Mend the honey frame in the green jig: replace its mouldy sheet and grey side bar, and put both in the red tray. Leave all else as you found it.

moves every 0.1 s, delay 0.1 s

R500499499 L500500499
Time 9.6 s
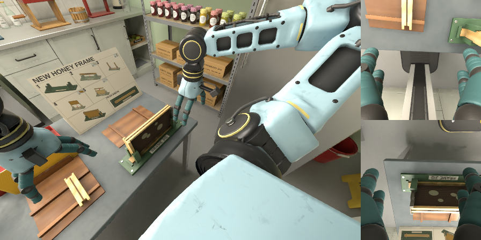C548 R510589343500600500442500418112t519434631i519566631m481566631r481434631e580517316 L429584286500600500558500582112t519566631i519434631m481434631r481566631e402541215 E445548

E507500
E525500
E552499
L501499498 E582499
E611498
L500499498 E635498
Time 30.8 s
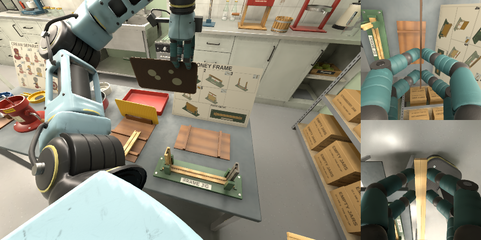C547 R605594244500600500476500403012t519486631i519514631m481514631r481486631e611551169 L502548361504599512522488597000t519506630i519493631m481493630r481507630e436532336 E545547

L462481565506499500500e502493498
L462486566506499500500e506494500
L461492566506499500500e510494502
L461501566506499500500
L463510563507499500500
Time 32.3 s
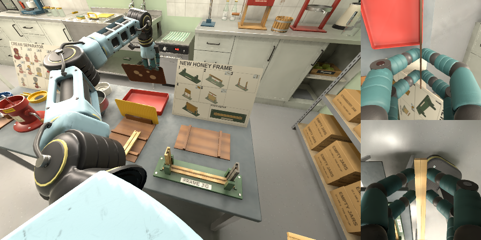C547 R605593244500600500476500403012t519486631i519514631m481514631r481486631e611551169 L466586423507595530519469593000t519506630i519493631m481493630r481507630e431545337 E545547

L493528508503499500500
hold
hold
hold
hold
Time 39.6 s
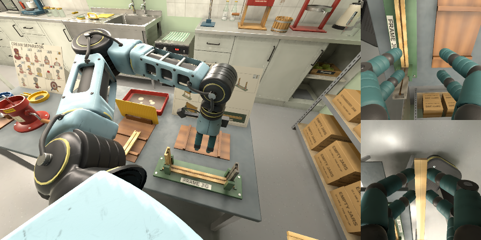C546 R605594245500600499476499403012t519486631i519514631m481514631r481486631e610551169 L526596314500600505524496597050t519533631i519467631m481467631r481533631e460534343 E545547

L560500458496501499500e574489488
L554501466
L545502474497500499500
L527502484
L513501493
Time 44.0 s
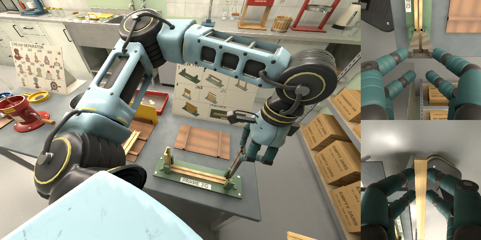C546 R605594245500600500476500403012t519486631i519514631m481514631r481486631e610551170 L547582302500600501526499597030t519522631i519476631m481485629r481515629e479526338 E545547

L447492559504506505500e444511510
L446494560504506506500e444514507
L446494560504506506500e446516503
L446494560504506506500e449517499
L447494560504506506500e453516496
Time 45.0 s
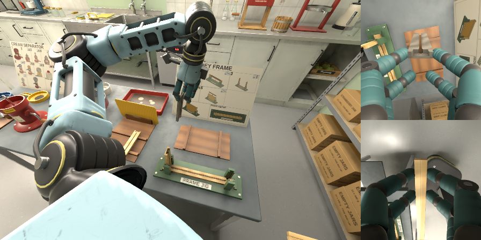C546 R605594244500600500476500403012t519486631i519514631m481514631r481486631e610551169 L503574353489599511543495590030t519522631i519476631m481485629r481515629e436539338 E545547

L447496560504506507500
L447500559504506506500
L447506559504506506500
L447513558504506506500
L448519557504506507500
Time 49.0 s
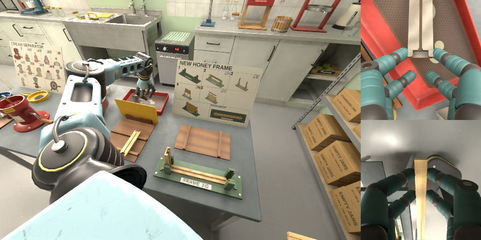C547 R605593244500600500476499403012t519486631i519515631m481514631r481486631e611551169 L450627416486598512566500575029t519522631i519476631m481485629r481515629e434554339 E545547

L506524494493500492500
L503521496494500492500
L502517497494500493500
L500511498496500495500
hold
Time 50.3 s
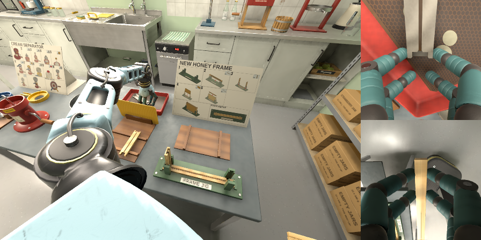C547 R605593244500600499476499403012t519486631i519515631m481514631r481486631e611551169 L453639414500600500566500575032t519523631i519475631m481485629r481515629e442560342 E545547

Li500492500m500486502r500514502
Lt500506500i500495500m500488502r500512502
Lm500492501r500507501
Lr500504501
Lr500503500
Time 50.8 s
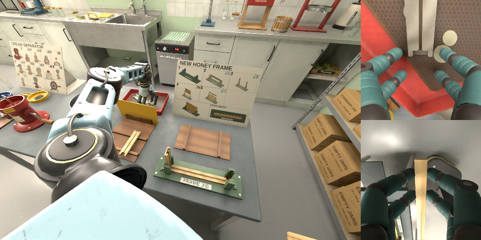C547 R605593244500600499476499403012t519486631i519515631m481514631r481486631e611551169 L453639414500600500566500575050t519533631i519467631m481470631r481530631e442560342 E545547

L500489498
L501471498
L500454495500497500500
L499444490500493500500
L498442481500483500500
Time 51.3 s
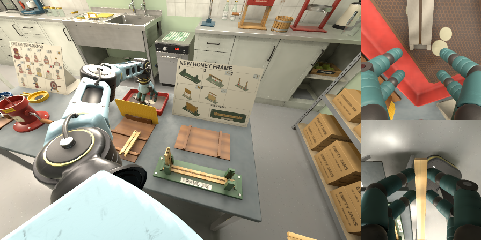C547 R605593244500600499476499403012t519486631i519515631m481514631r481486631e611551169 L453629413500600500565500576050t519533631i519467631m481467631r481533631e436555340 E545547

L497445473500471500500
L496450466499461500500
Ri499494498m499494498r499506497 L495455462499456500500
L495462458499456500500
L495470454499457500500
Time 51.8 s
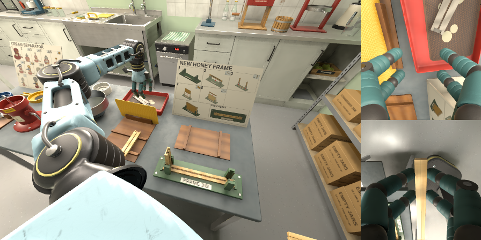C547 R605593244500600499476499403012t519486631i519515631m481514631r481486631e611551169 L452608403500600501529499596050t519533631i519467631m481467631r481533631e422553332 E545547

Re501500501 L494480450499459500500e471515472
L494489448498461500500e474519471
L495497448498462500500
L495502448498463500500
L495511454498464500500
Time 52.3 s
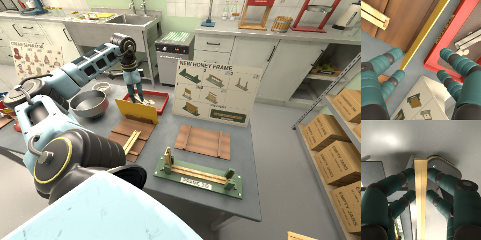C546 R606594245500600499476499403012t519486631i519515631m481514631r481486630e611550169 L450600381500600501463499593050t519533631i519467631m481467631r481533631e407561316 E545547

L496522463498464500500
L496535472498462500500e489511478
L497545477499459499500e491512479
L497549479499459499500e492511480
L498547481500462500500e494507484
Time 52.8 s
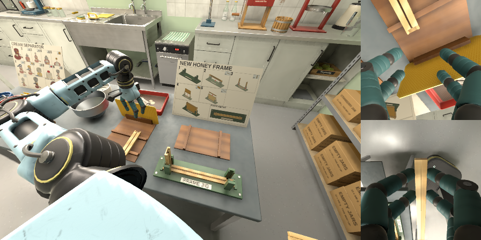C546 R606594245500600499476499403012t519486631i519515631m481514631r481486630e611550170 L448611368499600500422499563050t519533631i519467631m481467631r481533631e402565307 E545547

L498536485500471500500e496505488
L499520491
hold
hold
hold
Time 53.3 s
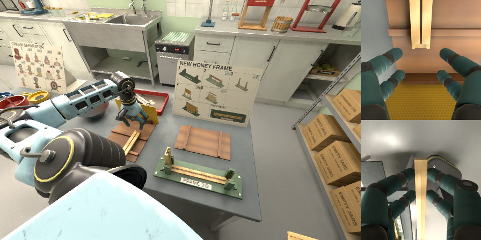C546 R606594245500600500476500403012t519486631i519515631m481514631r481486630e611550169 L448625362500600500404500529050t519533631i519467631m481467631r481533631e400567303 E545547

L499507499
L499516498500499500500
L499522498
L499523498
L500522498500500499500e501503501
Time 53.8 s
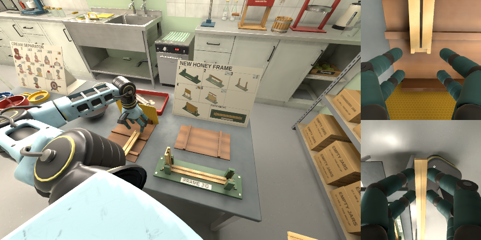C546 R606594245500600500476500403012t519486631i519515631m481514631r481486630e611550169 L447631362499600500404500529050t519533631i519467631m481467631r481533631e401567303 E545547

L500521498
L500514499
Rm499494498r499505499
hold
Rm499494498r499505499
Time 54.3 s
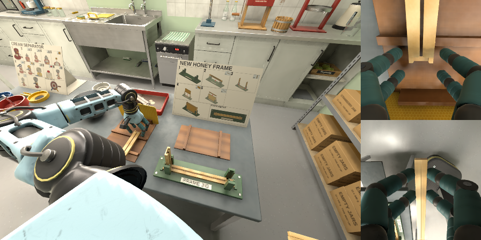C546 R606593245500600500476499403012t519486631i519515631m481514631r481486631e611550169 L448637362500600499404500529050t519533631i519467631m481467631r481533631e401567303 E545547

Ri499493497m499494498r499506498
Lt500494500i500506500m500506500r500494500
Lt500499500i500502500m500502500r500498500
Lt500498500i500504499m500504500r500496500
Lt500495500i500506500m500505500r500495500
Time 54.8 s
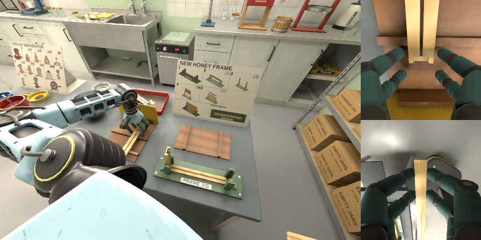C546 R606594245500600500476499403012t519486631i519514631m481514631r481486631e611550169 L448637362500600499404500529045t519531631i519470631m481470631r481530631e401567303 E545547

Lt500495500i500505500
Lt500495500i500505500m500504500r500495500
Lt500495500i500505500m500504500r500495500
Lt500499500i500501500m500501500r500499500
Lt500497499i500504499m500503499r500497499
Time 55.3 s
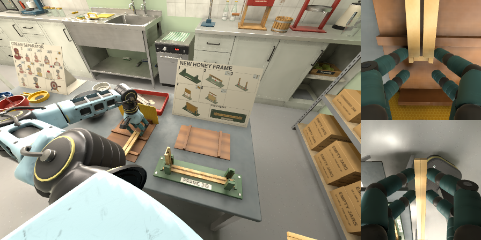C546 R606594245500600500476499403012t519486631i519514631m481514631r481486631e611550169 L448637362500600499404500529032t519524631i519476631m481477630r481523631e401567303 E545547

Lt500498499
Lt500497499i500504499m500503499r500497499
Lm500502500r500498500
Lt500498500
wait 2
L500490499
L500479499
L500467499
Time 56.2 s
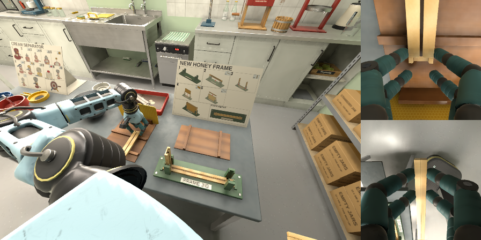C546 R606594245500600499476499403012t519486631i519514631m481514631r481486631e611550169 L448635362500600499404500529031t519524631i519476631m481479630r481521630e401567303 E545547

L500460499e499501497
L500457501e500501500
L501457504500500500500e502499505
Ri499494498m499494498r499506498 L501465503e502498506
L500474498
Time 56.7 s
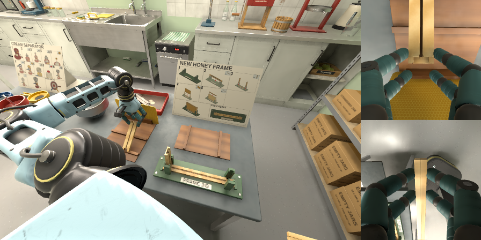C546 R606594245500600500476499403012t519486631i519514631m481514631r481486631e611551170 L448618363501600500404500529031t519524631i519476631m481479630r481521630e400567302 E545547

L496482486
L492486474
L489487464e488495468
L487488459e487485463
L487490457e487479459
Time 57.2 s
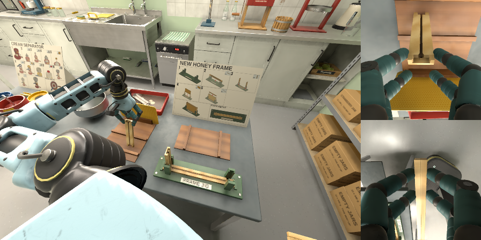C546 R606594245500600499476499403012t519486631i519514631m481514631r481486631e611550169 L445610353501600501404500529031t519524631i519476631m481479630r481521630e397566293 E545547

L487492458e489483456
L489495464
L491497471e496491468
L495499483e497493480
L497500491
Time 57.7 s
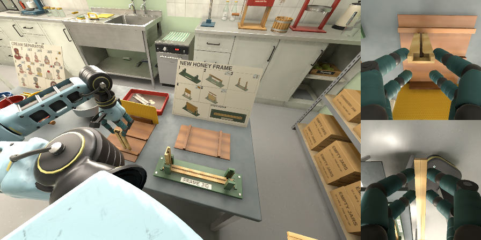C546 R606593245500600500476499403012t519486631i519514631m481514631r481486631e611550170 L441608339500600501404500529031t519524631i519477631m481479630r481521630e394560278 E545547

hold
hold
hold
L503481501500502500500t500496499i500506499m500503500r500497500
L509465502500504500500t500494499i500509498m500506499r500495499e500486515
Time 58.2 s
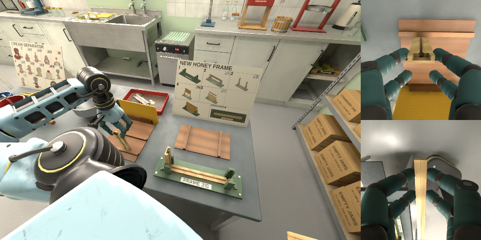C546 R606593245500600500476499403012t519486631i519514631m481514631r481486631e611550170 L440608338500600500404500529031t519524631i519477631m481479630r481521630e394560277 E545547

L527459506500511500500r500495499e501481533
Re500500500 L546466509500518501500t500494499i500510498m500505499r500495499e506474552
L563475509500524501500r500497499
L572482508500526501500t500494498
L576486502500527501500
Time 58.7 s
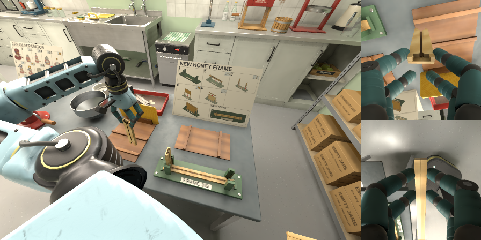C546 R606594245500600500476500403012t519486631i519514631m481514631r481486631e611551170 L460594342498600500415498553029t519523631i519477631m481485629r481515629e398552300 E545547

L577487497500527501500
L577487490500528500500
L576487485499528500500
L575487479499527500500
L573487475499527501500
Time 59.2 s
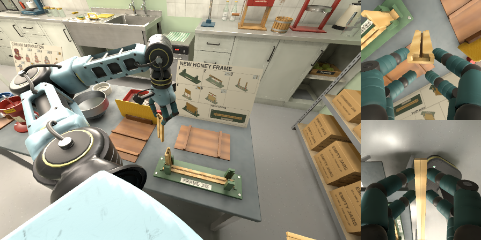C546 R606594245500600499476499403012t519486631i519514631m481514631r481486631e611551169 L492588338496600500443497582029t519523631i519477631m481486629r481515629e421551331 E545547

L570488470499526500500e577497540
L567489467499526500500e577493530
L565493462499526500500e576490521
L563497457499526501500e576486513
L561499452499526501500e577481504
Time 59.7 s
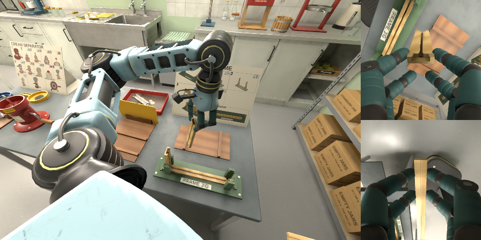C547 R605593244500600499476499403012t519486631i519514631m481514631r481486631e610551169 L519584326494600500475498597029t519523631i519477631m481486629r481515629e447549344 E545547

L560500449499527500500e574477496
L557501448499526500500e573478488
L552502449499525500500e567483483
L541504457499521500500
L530507467498516500500
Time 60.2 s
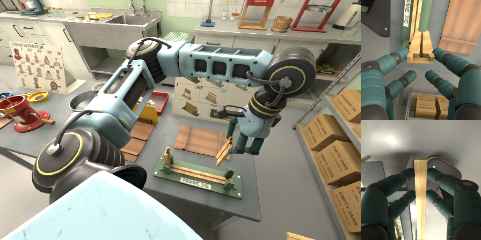C546 R605594244500600499476499403012t519486631i519514631m481514631r481486631e610551169 L543584305491600502513499599029t519523631i519477631m481486629r481515629e479541342 E545547

L517509480499510499500
L508509490
L501507497
L499503499
hold
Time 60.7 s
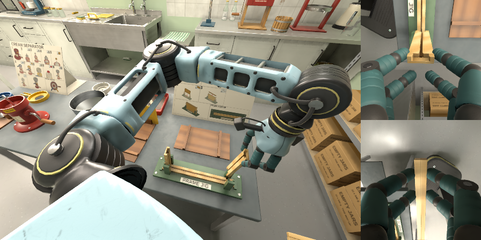C546 R605593244500600500476500403012t519486631i519514631m481514631r481486631e610551169 L550588298492600502525500597029t519523631i519477631m481486629r481515629e490541338 E545547

hold
hold
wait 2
L498500501
hold
hold
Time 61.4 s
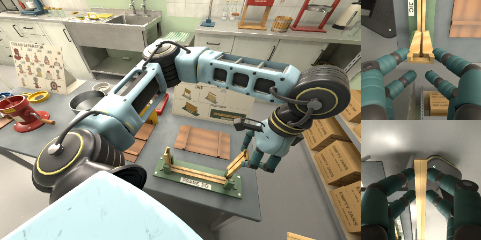C546 R605594244500600500476500403012t519486631i519514631m481514631r481486631e610551169 L550588298492600502525500597029t519523631i519477631m481486629r481515629e490541338 E545547

hold
L498500500497500494500
L498501499495500489500
L497501500495500490500
hold
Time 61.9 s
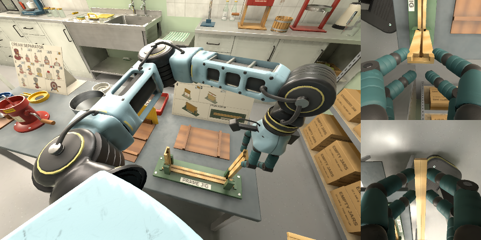C546 R605594244500600500476500403012t519486631i519514631m481514631r481486631e610551169 L550588298500600499525502597029t519523631i519477631m481486629r481515629e487542340 E545547

L498500500499499498500
hold
hold
hold
L499501500500501499500
L500503500500501498500
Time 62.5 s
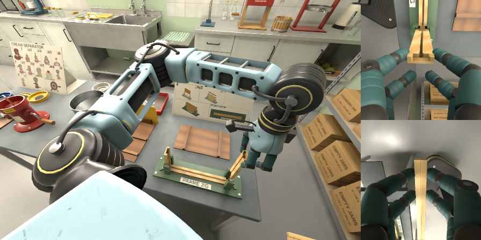C546 R605594244500600500476500403012t519486631i519514631m481514631r481486631e610551169 L550588298503600497524502597029t519523631i519477631m481486629r481515629e484543341 E545547

L500505500
L499507500
L499510500
L499512500
L499517500
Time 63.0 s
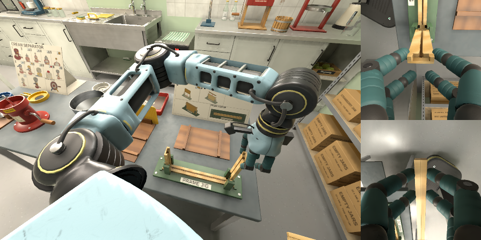C546 R605594244500600500476500403012t519486631i519514631m481514631r481486631e610551169 L550591298504600497525502597029t519523631i519477631m481486629r481515629e484544341 E545547

L498521500
L498525500
Ri499495499m499494498r499506498 L498526500
L499524500
Ri499494498m499494498r499506498 L499520499
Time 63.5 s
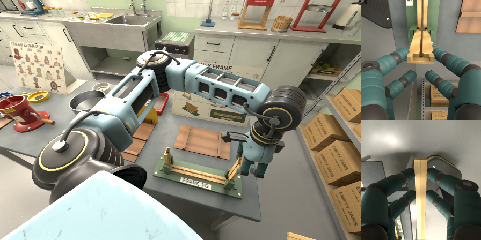C546 R605593244500600500476500403012t519486631i519515631m481514631r481486631e610551169 L550601298504600497525502597029t519523631i519477631m481486629r481515629e484549342 E545547

L499516499t500495499i500511496
L499512499
L498508500
hold
hold
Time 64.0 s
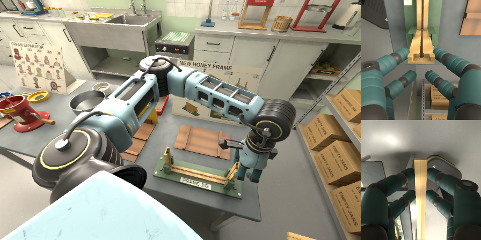C546 R605594244500600500476500403012t519486631i519514631m481514631r481486631e610551169 L550607298504600497525502597029t519523631i519478631m481486629r481515629e484552342 E545547

hold
Lt500496499i500507498
Lt500499500i500503500
Lt500501500i500499500m500499500r500501500
Lt500503500i500497500m500496500r500503500
Lt500505500i500495500m500494501r500506501
Lt500511500i500489500m500485502r500515502
Lt500507500i500492500m500485502r500515502
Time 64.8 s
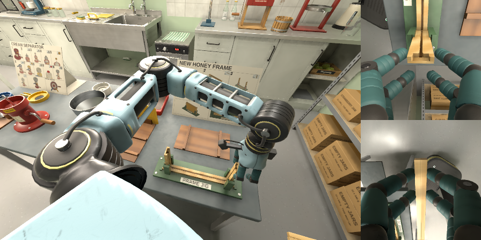C546 R605594244500600500476500403012t519486631i519514631m481514631r481486631e610551169 L550607298504600497525502597037t519528631i519474631m481482630r481518629e484552342 E545547

Lm500488501
Lm500493500r500507500
hold
Lr500502500
hold
hold
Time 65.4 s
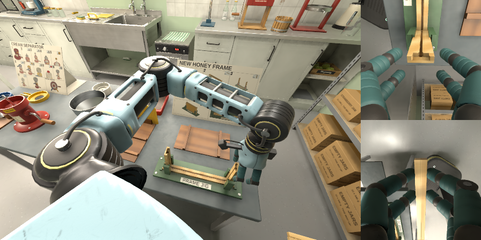C546 R605594244500600500476500403012t519486631i519514631m481514631r481486631e610551169 L550607298504600497525502597050t519533631i519467631m481467631r481533631e484552342 E545547

hold
L499497500
L499482499
L498467501500502500500
L489464508500510500500
R497499501 L479472518501520500500
R486500510 L469485527501531500500
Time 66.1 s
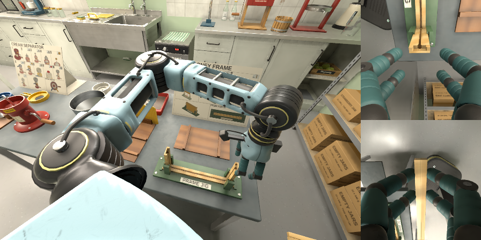C546 R605594244500600500476500403012t519486631i519514631m481514631r481486631e610551170 L548598300504600497531502595050t519533631i519467631m481467631r481533631e482548342 E545547

R472500522 L462494534502538500500
R458500534500500501500e511494543 L458500537502542500500
R449500542 L457502538502543500500
R444501546501500502500 L457503538502544500500
R441501547 L457502537502544500500
